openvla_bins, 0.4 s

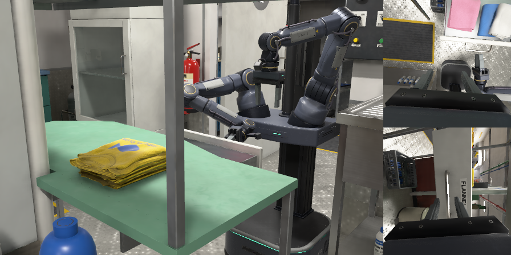R 145 90 1636, -48 39 -79, -8 -91 -40, 37. L 283 -93 1474, 0 97 26, -74 -17 65, 71. Base. Camera 1267, 0 -97 -26

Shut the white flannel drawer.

120 135 113 123 128 130 68 128 128 128 128 128 128 164 128 128 128
